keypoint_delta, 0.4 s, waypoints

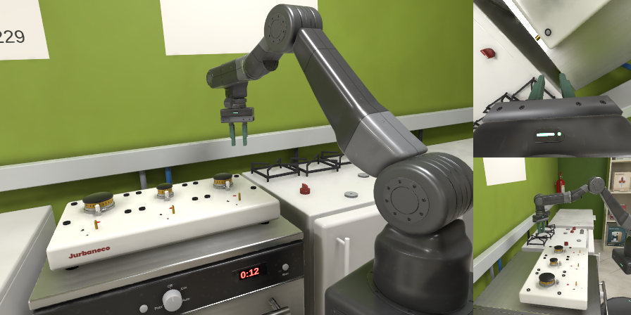R -3 194 1075, 0 100 0, -98 0 22, 30. Base. Camera 1215, -1 23 97, 100 7 0

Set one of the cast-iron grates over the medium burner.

R608571603498499493503499509 B500500500
